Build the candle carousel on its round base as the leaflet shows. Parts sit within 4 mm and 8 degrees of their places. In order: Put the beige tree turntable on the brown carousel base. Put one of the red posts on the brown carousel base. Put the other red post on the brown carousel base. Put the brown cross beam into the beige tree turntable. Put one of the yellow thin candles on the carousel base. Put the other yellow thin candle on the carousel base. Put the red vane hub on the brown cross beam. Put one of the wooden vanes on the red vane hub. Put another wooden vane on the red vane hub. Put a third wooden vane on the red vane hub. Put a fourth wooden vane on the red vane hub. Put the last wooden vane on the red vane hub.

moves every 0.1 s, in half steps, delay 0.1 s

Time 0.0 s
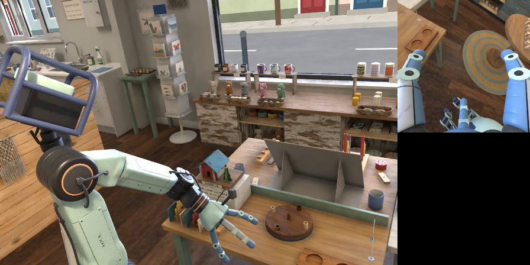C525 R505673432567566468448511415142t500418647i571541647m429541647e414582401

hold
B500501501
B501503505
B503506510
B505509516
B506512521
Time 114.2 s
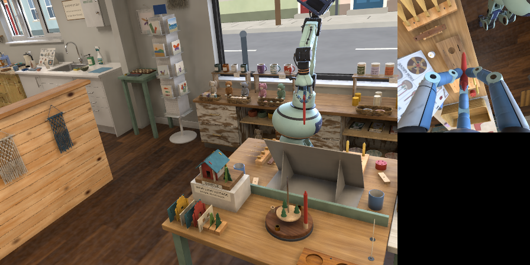C525 R619666673500600499599501512008t500489645i510506645m489506646e654585751

B489503512
B484505518
B478506524
B473507529
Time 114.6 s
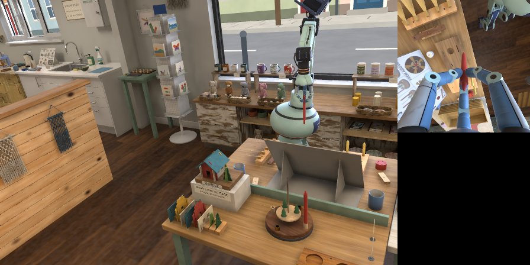C525 R619666675499600499599501516008t500489645i510506645m489506646e652585754

B468508535
B463509540
B459509545
B454510550
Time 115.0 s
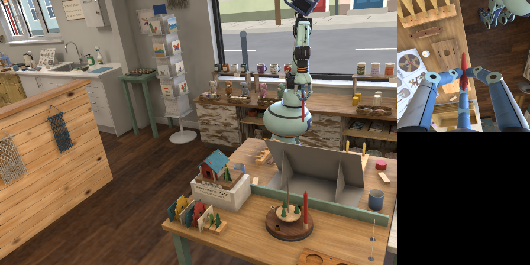C525 R620666683499600499596501527008t500489645i510506645m489506646e644585764

B450511554
B447512558
B443513563
B440513566
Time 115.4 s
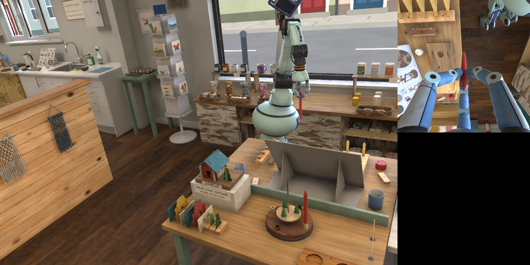C525 R619666694500600499590501543008t500489645i510506645m489506646e630585777

B436514569
B434514571
B432514574
B430514576
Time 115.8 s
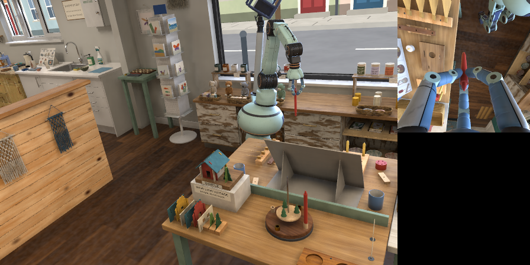C525 R616666706500600499581501559008t500489645i510506645m489506646e609585791

B429515578
B428515578
B428515579
B428514578
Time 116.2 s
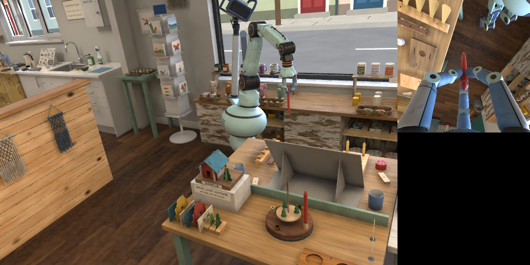C525 R608666722500600499562501578008t500489645i510506645m489506646e582585801

B428514578
B429515577
B430515576
B433514573
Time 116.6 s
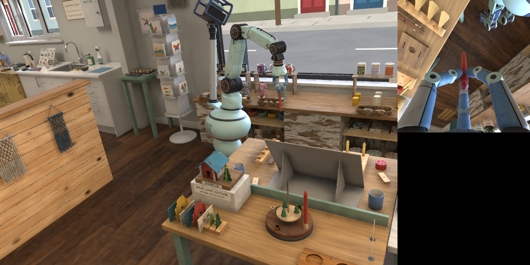C525 R597666733501600499542501591008t500489645i510506645m489506646e554585804

B434514572
B437513568
B440513565
B445512561
